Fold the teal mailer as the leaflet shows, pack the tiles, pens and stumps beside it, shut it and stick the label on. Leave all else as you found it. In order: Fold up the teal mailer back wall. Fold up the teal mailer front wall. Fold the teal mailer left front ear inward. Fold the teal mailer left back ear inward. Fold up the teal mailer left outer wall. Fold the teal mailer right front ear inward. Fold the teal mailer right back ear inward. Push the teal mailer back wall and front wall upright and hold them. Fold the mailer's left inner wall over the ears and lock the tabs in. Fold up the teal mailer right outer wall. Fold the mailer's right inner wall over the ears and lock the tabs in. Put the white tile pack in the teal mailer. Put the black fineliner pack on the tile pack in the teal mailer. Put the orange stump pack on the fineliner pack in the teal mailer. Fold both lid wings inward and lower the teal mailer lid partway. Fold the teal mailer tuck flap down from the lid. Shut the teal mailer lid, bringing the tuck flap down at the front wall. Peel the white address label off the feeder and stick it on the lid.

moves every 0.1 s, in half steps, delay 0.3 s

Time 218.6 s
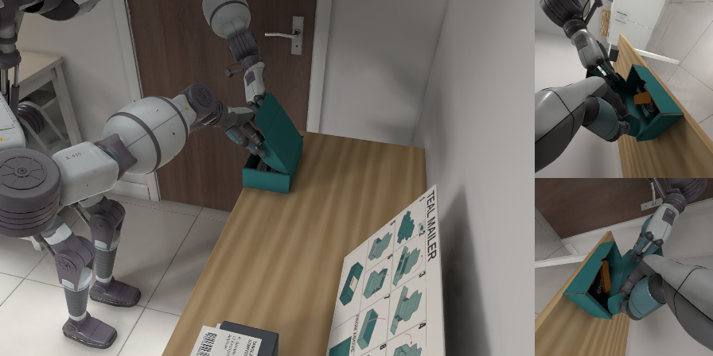C537 R495666498567571479535495594000t521546652i529566653m507567652e393618388 L505665543568571483519505598001t521452652i530432653m506430653e430582671

R493520504494498481500 L492522500496500480500
R495518504494500481500m499501501 L494522502497500482500
R493520504495500483500 L494522502495500483500e466556506
R493520504495500483500 L494524502494500481500e466556504
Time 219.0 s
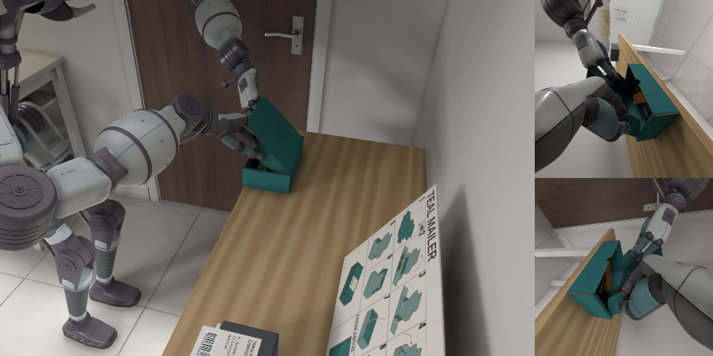C537 R493669499576561477533494594000t521546652i529566654m507567652e388626389 L503668543577561480520506598001t521452652i530432653m506430654e423594674

R495520504495500483500 L494524502496500480500e463562503
R495522504495500483500 L494526500497500482500e461568502
R497518503494500481500 L496522499495500483500i499506498m500501500e456568501
R497518503496500480500 L496522499494500481500t503490497e453572496
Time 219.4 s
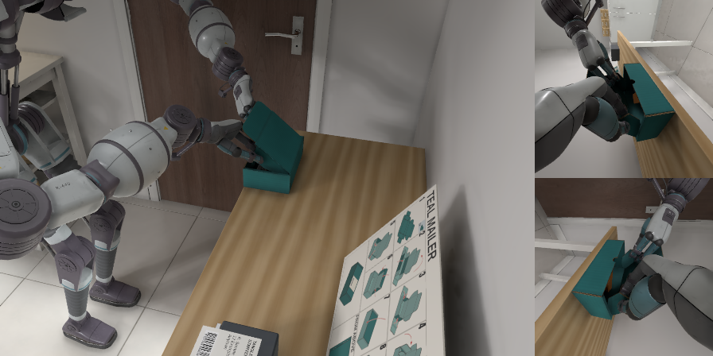C537 R492672499583551475533493594001t521546652i529566654m506567653e382634391 L502671543584550478521507597001t521452652i530432653m506430654e416604676

R497520503497500482500 L496524501496500480500
R495520504495500485500 L496524499497500482500m500502499
R497516503495502485500 L496522501498500486500
R499512502 L499516502498500492500t503489497
